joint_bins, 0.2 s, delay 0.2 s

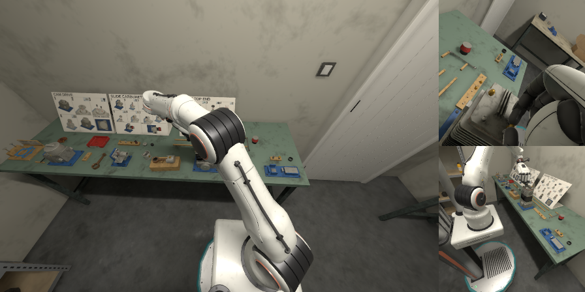R joints -44 40 71 -70 122 95, 551 306 1044, 0 -6 -100, -1 -100 6, 0, tips 25 52 154, 26 78 157, 9 63 91, -14 60 81, -31 59 74. Torso joints 571. Base. Head 3 49. Camera 19 162 1634, 65 3 -76, 5 -100 0

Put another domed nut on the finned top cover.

128 129 128 129 126 130 1 128 128 128 128 128 128 128 128 128 128 128 128 128 128 128 128 128 128 128 128 128
